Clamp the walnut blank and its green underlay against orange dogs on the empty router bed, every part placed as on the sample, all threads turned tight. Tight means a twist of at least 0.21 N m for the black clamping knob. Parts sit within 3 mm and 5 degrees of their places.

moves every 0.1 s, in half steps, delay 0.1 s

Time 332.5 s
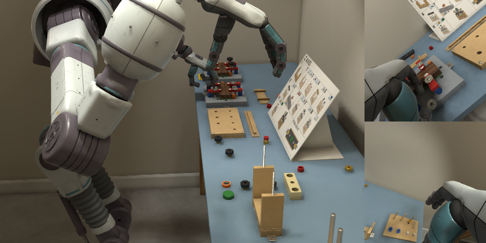C526 R534587504500600500597500476119t521486652i530630654m506630655e444622485 L523709790507600505401507511018t524469633i525416635m509446593e380650799

L508502499502502496500
hold
L500502500
hold
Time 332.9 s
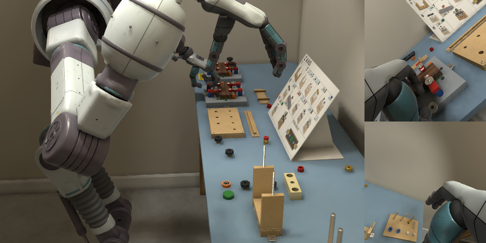C526 R534587504500600500597500476119t521486652i530630654m506630655e444622485 L524709790510599506401509513018t524468633i525415635m509446593e380651798

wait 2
L500508500
L500516500
L500522500
L500522500
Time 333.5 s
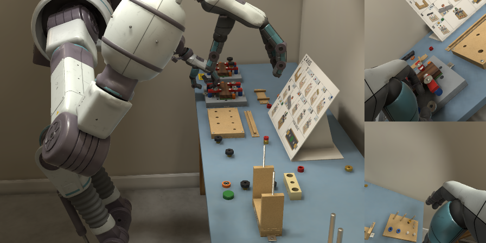C526 R534587504500600500597500476119t521486652i530630654m506630655e444622485 L524711790509599506401509513018t524468633i525415635m509446593e380652798

L500520500
L500516500
hold
hold
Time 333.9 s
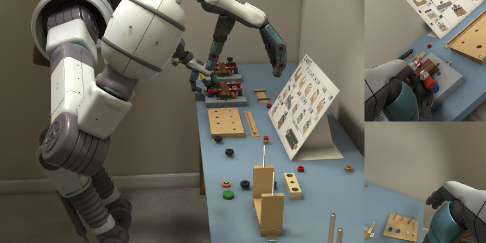C526 R534587504500600500597500476119t521486652i530630654m506630655e444622485 L524715790509599506401509513018t524468633i525415635m509446593e380653797

hold
L500502500
L500506502
L500508502
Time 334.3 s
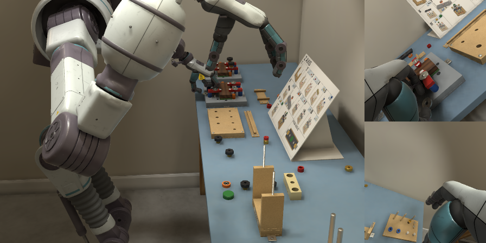C526 R534587504500600500597500476119t521486652i530630654m506630655e444622485 L524716791510599506401509513018t524468633i525415635m509446593e380653797

L500506500
L500506498
L500506500
L500508500
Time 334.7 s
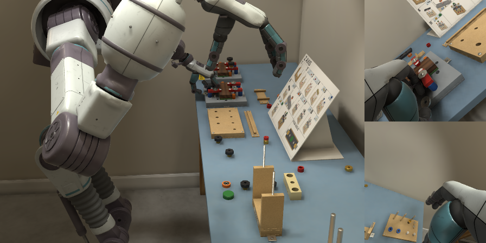C526 R534587504500600500597500476119t521486652i530630654m506630655e444622485 L524717791510599506401509513018t524468633i525415635m509446593e380653797

L500506500
L500506500
L500500500
hold
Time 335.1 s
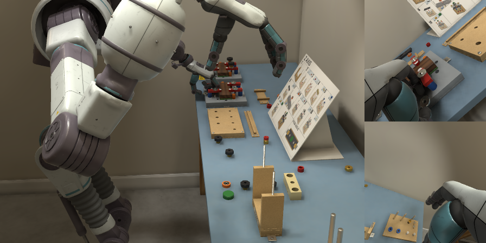C526 R534587504500600500597500476119t521486652i530630654m506630655e444622485 L524717791510599506401509513018t524468633i526416635m509446593e380654797

hold
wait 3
Lt500497500i500503500
Lt500495500i501505500
hold
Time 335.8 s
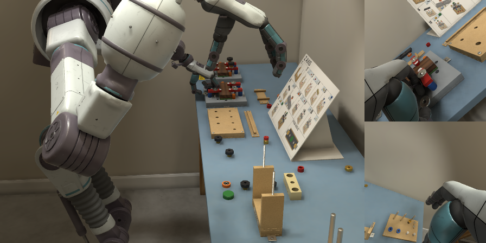C526 R534587504500600500597500476119t521486652i530630654m506630655e444622485 L524717791510599506401509513014t524466633i526418635m509446593e380654797

Li501505500
Li500504500
Lt500499500i500504500
L500502500t500498500i500504500
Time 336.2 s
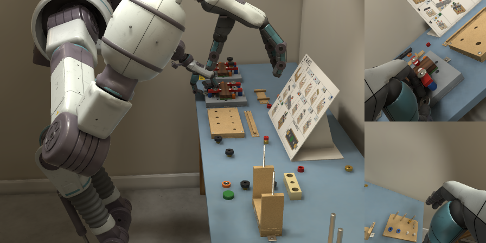C526 R534587504500600500597500476119t521486652i530630654m506630655e444622485 L524717791510599506401509513009t524463633i526423635m509446593e380654797

Lt500501500i500501500m500500499
Lt500498499i500502499m500500497
Lm500501496
Lt500496499i500503499m500500496
Lm500500496
Lm500500496
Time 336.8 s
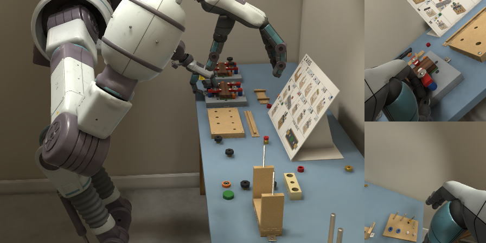C526 R534587504500600500597500476119t521486652i530630654m506630655e444622485 L524717791510599506401509513008t524463633i526424635m509446589e380654797

Li501504499m500500496
Lm500500496
L500502500
Lm500499497
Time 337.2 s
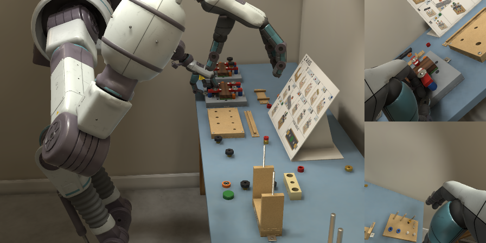C526 R534587504500600500597500476119t521486652i530630654m506630655e444622485 L524717791510599506401509513008t524463633i527424635m509446583e380654797

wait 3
L500500500
L500498500
L502496500t501497499i500503499
L504494500t501498499i500502499m500500501
